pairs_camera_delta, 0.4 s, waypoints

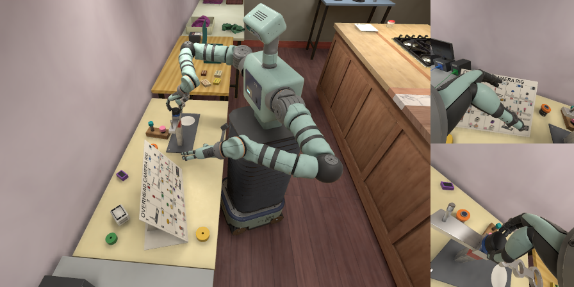R -215 -182 1236, 0 71 70, -96 -19 20, 45, tips 13 10 104, 18 68 106, 3 68 105. L -82 26 915, -46 -6 89, 83 -38 40, 81, tips 13 10 103, 18 -89 104, 3 -89 105. Base. Camera 1762, -1 -71 -70

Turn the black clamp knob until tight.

R: position x=+2 y=+0 z=+0 rotation rx=-0.5 ry=-24.6 rz=-25.0 grip=+2 thumb thumb_x=+0 thumb_y=-1 thumb_z=+0 index index_x=+0 index_y=+1 index_z=+0 middle middle_x=+0 middle_y=+1 middle_z=+0 | L: position x=+0 y=+1 z=+0 | base forward=+0 left=+0 turn_left=+0.0
